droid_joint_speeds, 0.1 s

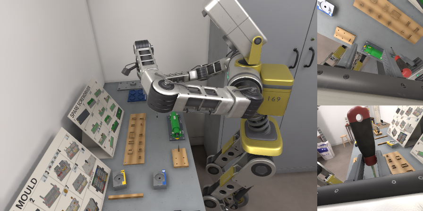R joints 50 32 -54 72 142 -74 -89, 468 -35 185, -23 97 -5, 97 23 0, 26. L joints 107 32 -86 92 -74 103 -83, 448 126 306, 0 0 -100, 58 -82 0, 55. Torso joints 393. Base. Camera 128 903 758, 28 -81 -52, -96 -29 -7

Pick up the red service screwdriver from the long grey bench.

[-0.01, 0.00, 0.00, 0.02, 0.00, 0.02, 0.00, 0.83, -0.04, -0.62, 0.04, -0.41, -0.04, -0.03, -0.27, 0.50, 0.000, 0.000, 0.000, 0.00]
